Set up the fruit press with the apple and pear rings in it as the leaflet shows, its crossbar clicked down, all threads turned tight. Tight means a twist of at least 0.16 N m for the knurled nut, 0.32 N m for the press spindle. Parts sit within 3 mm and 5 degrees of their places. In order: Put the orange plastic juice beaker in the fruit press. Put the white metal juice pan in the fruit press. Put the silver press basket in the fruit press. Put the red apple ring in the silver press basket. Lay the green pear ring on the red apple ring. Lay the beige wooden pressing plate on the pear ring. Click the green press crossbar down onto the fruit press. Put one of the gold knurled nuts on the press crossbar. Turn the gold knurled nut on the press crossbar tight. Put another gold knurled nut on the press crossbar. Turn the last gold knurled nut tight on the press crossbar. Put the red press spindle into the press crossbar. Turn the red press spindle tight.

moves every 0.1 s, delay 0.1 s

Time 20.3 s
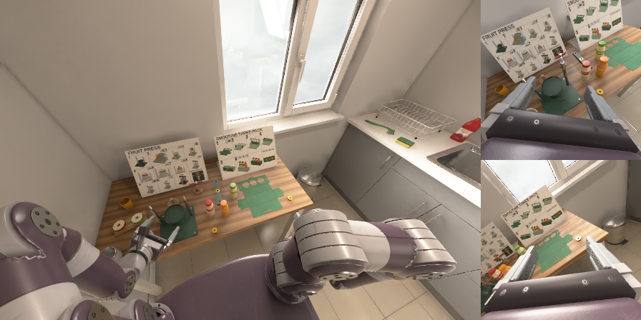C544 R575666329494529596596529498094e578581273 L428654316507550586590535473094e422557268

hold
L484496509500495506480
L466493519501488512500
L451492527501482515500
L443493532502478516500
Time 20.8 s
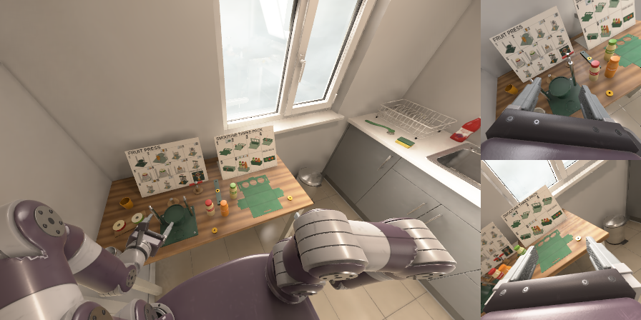C544 R575666329494529596596529498094e578581273 L422653320496550587588542480074e424556269

L439494534503476513500
L439495533504475509500
L440497532504475503500
L441499532504477499500
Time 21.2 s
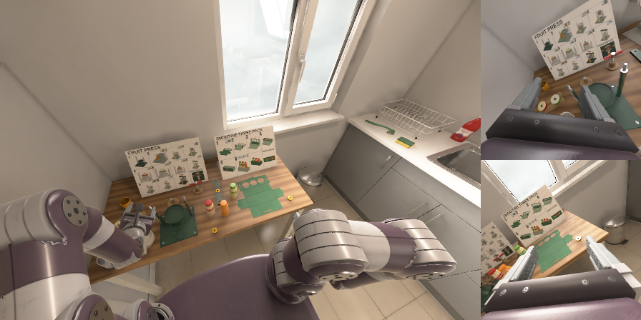C544 R574666328494529596596529498094e578581273 L397651334461543582581557509074e426559276

L443507531504479494500
L446516530504480491500
L450527528504483488500
L454535527503486486500
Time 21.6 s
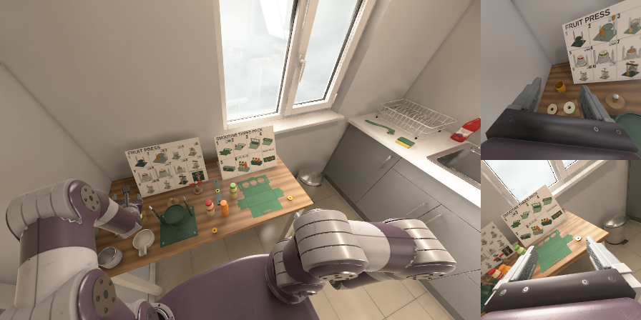C544 R575666328493529596596529498094e578581273 L374654348441542569578551536074e421566286

L458541525503488484500
L460544524503490484500
L462546523502491483500
L463546523502492482500
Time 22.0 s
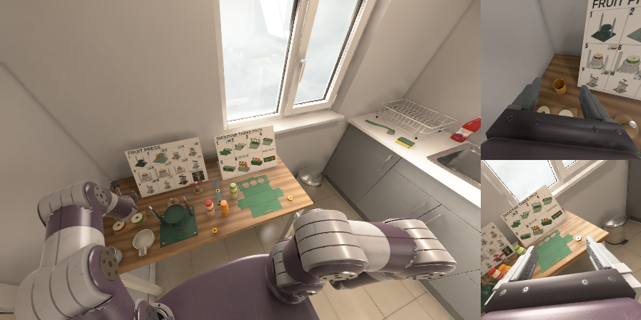C545 R575666328493529595596529498094e578581272 L356671359440553560579532552074e410581295

L464546524503494481500
L466545523504495481500
L474533517503497486500
L486518507501499493500
